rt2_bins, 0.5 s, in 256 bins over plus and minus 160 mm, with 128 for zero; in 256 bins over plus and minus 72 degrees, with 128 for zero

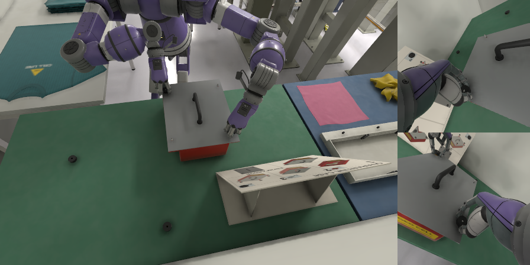R 373 81 122, -1 0 -100, 97 24 -1, 12, tips 11 31 123, 32 60 124, 0 56 122, -10 44 55. L 556 372 122, 0 0 -100, -86 51 0, 18, tips 21 -28 124, 25 -60 125, 7 -61 125, -10 -43 56. Base. Camera 965 264 731, -54 -3 -84, -8 100 2

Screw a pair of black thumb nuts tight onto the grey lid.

0 128 128 128 128 127 119 255 129 128 128 127 127 127 128 131 131 128 128 128 128 128 128 128 128 118 248 128 128 128 128 128 128 128 127 129 128 128 128 128 128 128
